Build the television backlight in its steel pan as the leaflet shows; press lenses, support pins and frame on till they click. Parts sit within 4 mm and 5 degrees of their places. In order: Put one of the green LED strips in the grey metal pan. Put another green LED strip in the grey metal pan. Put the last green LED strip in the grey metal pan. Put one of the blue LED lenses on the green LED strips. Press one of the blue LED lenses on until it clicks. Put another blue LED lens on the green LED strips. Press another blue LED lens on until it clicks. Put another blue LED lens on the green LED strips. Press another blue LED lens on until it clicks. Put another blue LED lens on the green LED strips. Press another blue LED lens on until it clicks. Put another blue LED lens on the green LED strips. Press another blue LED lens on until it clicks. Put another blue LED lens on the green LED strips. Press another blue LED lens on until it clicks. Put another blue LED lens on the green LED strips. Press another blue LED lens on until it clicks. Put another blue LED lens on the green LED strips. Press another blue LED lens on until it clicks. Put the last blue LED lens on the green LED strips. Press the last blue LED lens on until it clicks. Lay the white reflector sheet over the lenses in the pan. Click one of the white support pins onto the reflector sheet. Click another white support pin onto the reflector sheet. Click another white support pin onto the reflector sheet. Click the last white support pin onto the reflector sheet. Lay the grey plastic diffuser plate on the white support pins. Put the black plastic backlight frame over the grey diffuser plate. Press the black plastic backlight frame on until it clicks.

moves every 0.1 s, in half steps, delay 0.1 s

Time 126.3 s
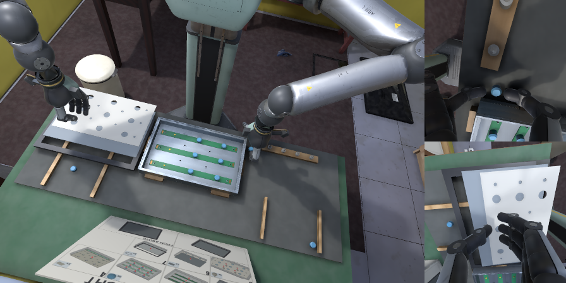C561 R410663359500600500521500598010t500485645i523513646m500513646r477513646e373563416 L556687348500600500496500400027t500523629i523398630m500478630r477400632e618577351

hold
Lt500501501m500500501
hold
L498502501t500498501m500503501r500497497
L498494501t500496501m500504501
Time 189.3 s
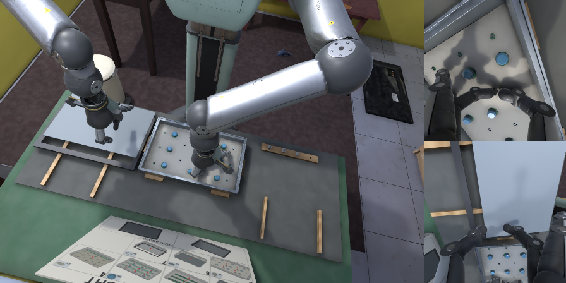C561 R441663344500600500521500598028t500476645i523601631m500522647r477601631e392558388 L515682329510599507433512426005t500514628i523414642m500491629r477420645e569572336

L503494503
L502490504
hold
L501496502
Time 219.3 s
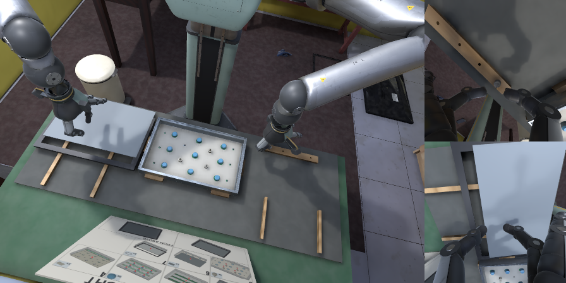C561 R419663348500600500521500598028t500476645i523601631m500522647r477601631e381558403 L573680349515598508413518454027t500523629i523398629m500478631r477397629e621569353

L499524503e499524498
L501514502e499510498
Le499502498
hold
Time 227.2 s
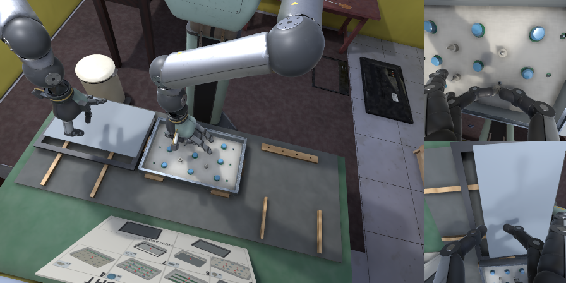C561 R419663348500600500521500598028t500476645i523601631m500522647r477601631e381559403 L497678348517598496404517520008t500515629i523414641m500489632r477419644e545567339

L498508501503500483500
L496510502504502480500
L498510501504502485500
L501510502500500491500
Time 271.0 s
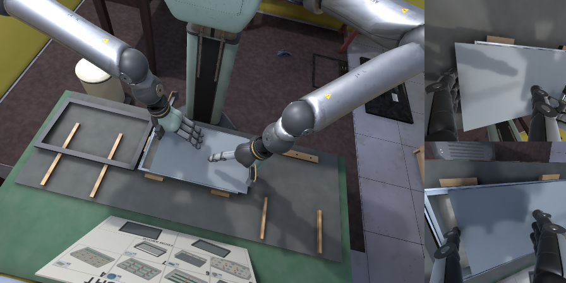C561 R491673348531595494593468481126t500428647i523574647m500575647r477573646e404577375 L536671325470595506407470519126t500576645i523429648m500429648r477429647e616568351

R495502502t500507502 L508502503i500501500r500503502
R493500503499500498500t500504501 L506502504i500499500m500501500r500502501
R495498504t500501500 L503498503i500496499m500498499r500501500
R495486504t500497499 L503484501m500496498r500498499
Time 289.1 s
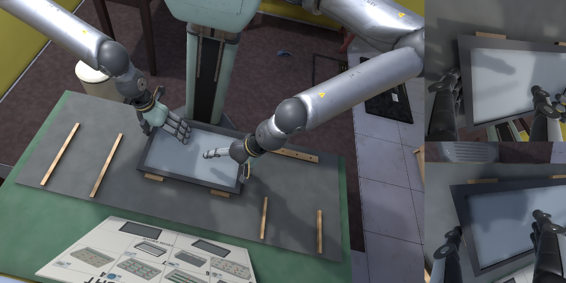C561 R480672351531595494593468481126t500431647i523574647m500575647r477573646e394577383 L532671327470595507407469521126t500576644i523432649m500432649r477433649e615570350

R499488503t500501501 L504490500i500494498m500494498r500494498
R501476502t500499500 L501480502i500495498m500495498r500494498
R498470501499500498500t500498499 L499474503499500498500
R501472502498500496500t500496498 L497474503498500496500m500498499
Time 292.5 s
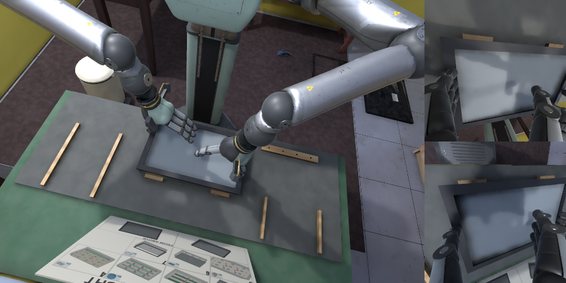C561 R485666349532595493593467481126t500427646i523574647m500575647r477573646e397574381 L525668327473596506406472521126t500576644i523426646m500425646r477426646e608567346

R493506503 L493506503
R493506503t500496498
Rt500495498 L495506504
hold
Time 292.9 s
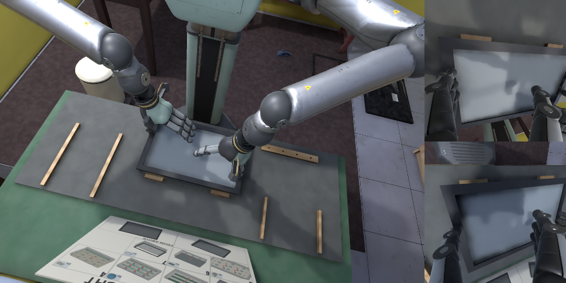C561 R484666349532594493592467481126t500427646i523574647m500575647r477573646e396574381 L524668327473596506406472521126t500576644i523425646m500425647r477426647e607567345

Rt500497499 Li500502500m500504501
R499502503t500501500
Rt500501500
Lm500504501
R499502503 Lr500504501
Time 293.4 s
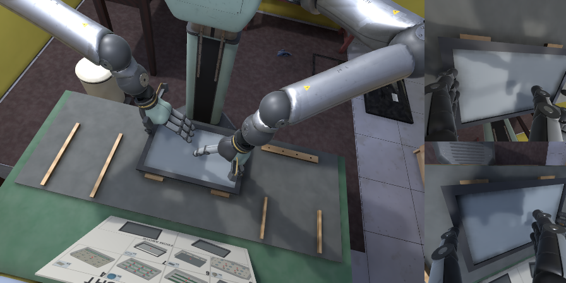C561 R484667350533594493592466481126t500424645i523574647m500575647r477573646e395575382 L524668327473596506406472521126t500576644i523427646m500427647r477426647e607567345

R497504503 Li500499500
Lm500502501
hold
hold
R508496499 L505498502
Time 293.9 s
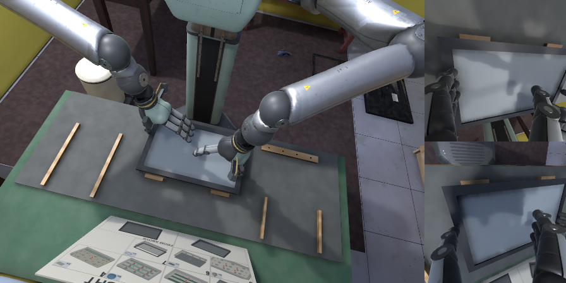C561 R484667350533594493592466481126t500425645i523574647m500575647r477573646e395575382 L524668327473596506406472521126t500576644i523426647m500427647r477427647e607567345

R516492497 L511490500m500502501
R513494499 L511490500m500500501r500501501
R505500502 L510494502m500498500r500498500
R502508504 L505504502m500498499r500497499
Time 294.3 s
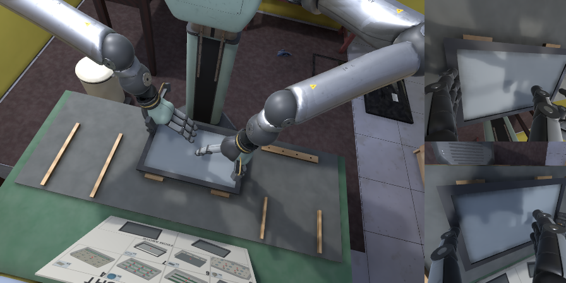C561 R486666349533594493592466481126t500425645i523574647m500575647r477573646e396575381 L526666327472596506407471521126t500576644i523426647m500428648r477428648e609566347

R499516503 L501514502
R498520501 L498520501
R500520500 L501520502
R499520503 L501518502
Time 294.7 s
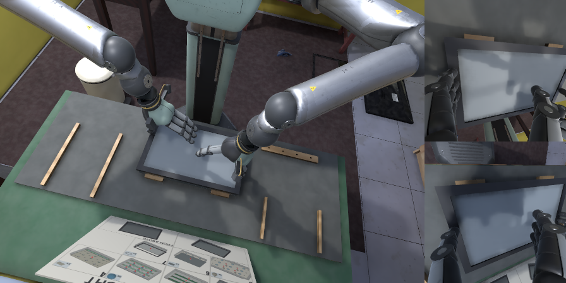C561 R486668349533594493592467481126t500424644i523574647m500575647r477573646e397576380 L526668327472596506406472521126t500576644i523425646m500426646r477426646e609567346

Rt500500501
hold
Li500501500
R496514502 L503512501
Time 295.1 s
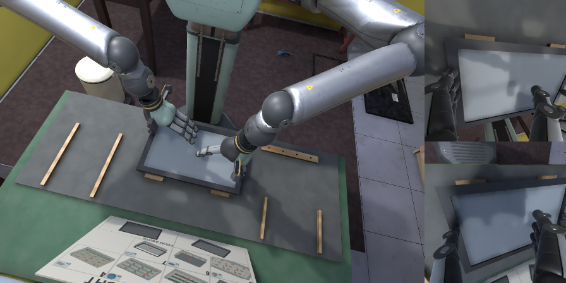C561 R486668349531595493593469481126t500425646i523574647m500575647r477573646e399575379 L526668327474596506406473521126t500576644i523426646m500426647r477426646e608567346

R496504502t500499499 L501502502m500499500
R496490502 L501488502
R499470503 L501468502
R499452507e484468514 L504452505i500499500
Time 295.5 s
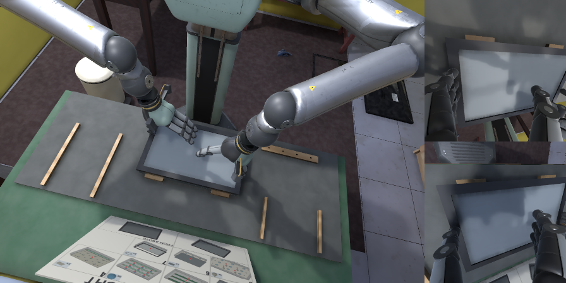C561 R486666349532595493592467481126t500425645i523574647m500575647r477573646e398575380 L526666326473596506406472521126t500576644i523427646m500426647r477426647e609567346

R489440518e481456522 L517438512
R477432528 L532432516
R464436536 L543436518e546470539
R458444539 L550446519e547474540
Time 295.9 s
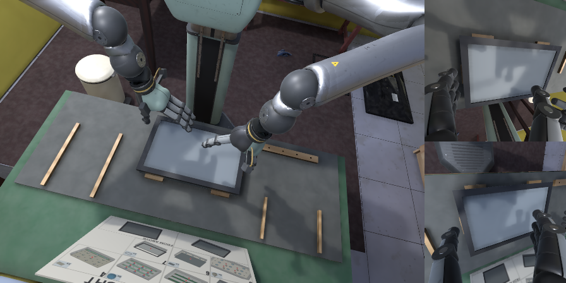C561 R482652353533594493592466481126t500424645i523574647m500575647r477573646e393567385 L531652328471596506407471521126t500576644i523426646m500425647r477426647e616562352

R465462533 L543462518e539488533
R476476524 L530474513e526492523
R488490512 L516490506e511496510
Le501494502
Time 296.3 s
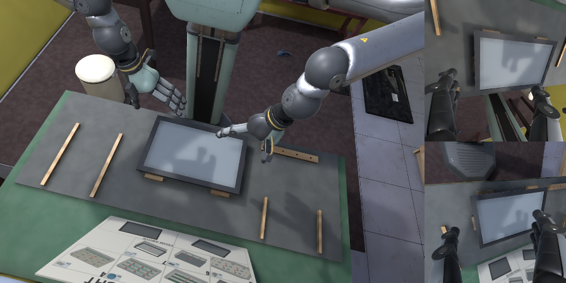C561 R475644359533594493592466481126t500424645i523574647m500575647r477573646e385562395 L540644331471596506407471521126t500576644i523426646m500425647r477426647e625558360

hold
hold
R499500503
hold
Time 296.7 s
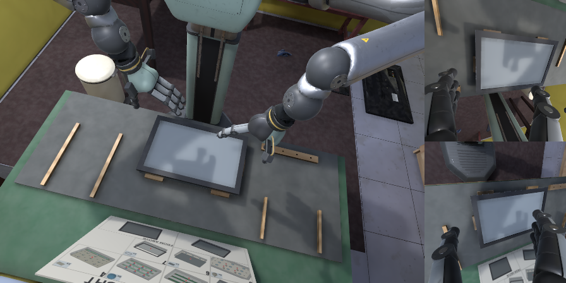C561 R475644359533594493592466481126t500424645i523574647m500575647r477573646e385562395 L540644331471596506407471521126t500576644i523426646m500425647r477426647e625558360

hold
L497502503
hold
hold
hold
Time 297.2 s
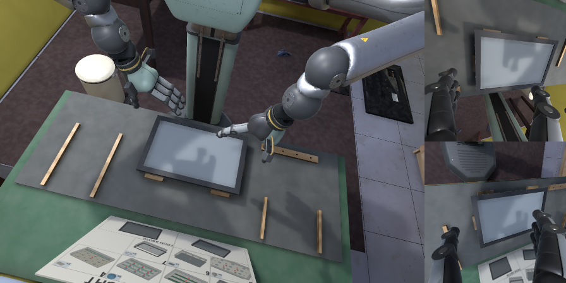C561 R475644359533594493592466481126t500424645i523574647m500575647r477573646e385562395 L539644331472596506407471521126t500576644i523426646m500425647r477426647e625557360

hold
hold
hold
hold
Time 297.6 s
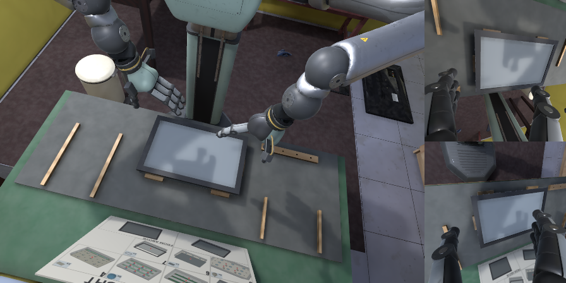C561 R475644359533594493592466481126t500424645i523574647m500575647r477573646e385562395 L539644332472596506407471521126t500576644i523426646m500425647r477426647e625557360

hold
hold
hold
hold
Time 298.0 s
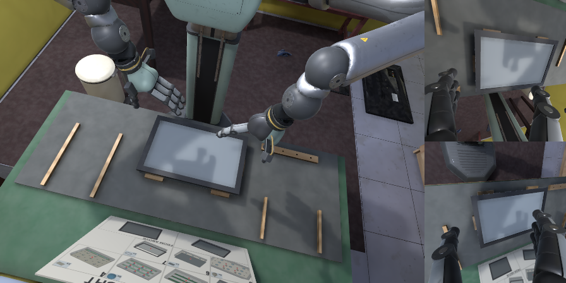C561 R475644359533594493592466481126t500424645i523574647m500575647r477573646e385562395 L539644332472596506407471521126t500576644i523426646m500425647r477426647e625557360

done
